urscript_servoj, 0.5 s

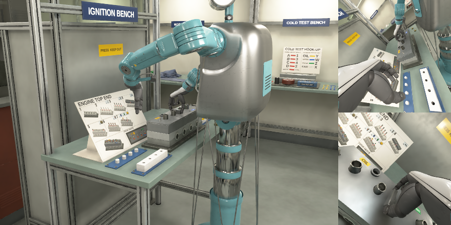R joints 46 25 -89 127 8 -102 91, 321 -50 153, 0 0 -100, 100 0 0, 30, tips 15 15 124, 16 76 125, 6 45 63. L joints 70 108 -88 122 121 -47 -64, 274 398 263, 0 0 -100, -50 86 0, 41, tips 15 -19 125, 24 -75 125, 6 -75 125. Torso joints 451. Base. Camera -441 1443 572, 46 -85 -25, -88 -48 0
servoj([0.8104, 0.4402, -1.5589, 2.2119, 0.1310, -1.7741, 1.5845]) # right
rq_move(175) # right
set_thumb([0.015, 0.015, 0.124]) # right
set_index([0.016, 0.076, 0.125]) # right
set_middle([0.006, 0.045, 0.063]) # right
servoj([1.2132, 1.8835, -1.5353, 2.1301, 2.1083, -0.8223, -1.1208]) # left
rq_move(146) # left
set_thumb([0.015, -0.019, 0.125]) # left
set_index([0.024, -0.075, 0.125]) # left
set_middle([0.006, -0.075, 0.125]) # left
set_torso([0.451])
set_base([0.000, 0.000, 0.0000])

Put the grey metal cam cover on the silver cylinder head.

servoj([0.8083, 0.4420, -1.5590, 2.2100, 0.1286, -1.7696, 1.5845]) # right
rq_move(163) # right
set_thumb([0.015, 0.012, 0.125]) # right
set_index([0.015, 0.080, 0.126]) # right
rq_move(144) # left
set_thumb([0.015, -0.018, 0.125]) # left
